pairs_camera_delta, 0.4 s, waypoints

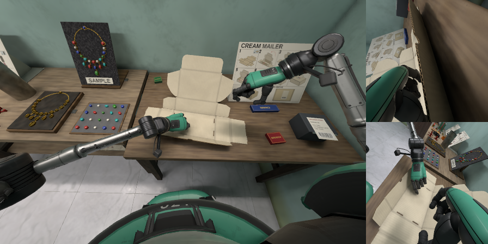R 231 -70 453, -8 61 79, -98 -18 4, 30, tips 16 16 107, 16 78 108, 7 44 74, -10 40 66, -21 39 60. L -21 14 615, -5 -6 100, -100 8 -4, 46, tips 15 -5 124, 16 -88 125, 6 -44 74, -10 -40 66, -21 -39 60. Base. Head -7 49. Camera 525, 1 -58 -82

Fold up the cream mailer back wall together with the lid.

R: position x=+3 y=+0 z=+13 rotation rx=-1.6 ry=+3.1 rz=+5.7 grip=+11 thumb thumb_x=-1 thumb_y=-9 thumb_z=+11 index index_x=-1 index_y=+9 index_z=+12 middle middle_x=+0 middle_y=+0 middle_z=+0 little little_x=+0 little_y=+0 little_z=+0 | L: position x=+0 y=+0 z=+1 rotation rx=-1.7 ry=-0.2 rz=-0.1 grip=-9 thumb thumb_x=+6 thumb_y=-7 thumb_z=+0 index index_x=+2 index_y=+2 index_z=+0 ring ring_x=+1 ring_y=+0 ring_z=+0 little little_x=+1 little_y=+0 little_z=+0 | base forward=+0 left=+0 turn_left=+0.0 | head pan=-0.1 tilt=-0.1
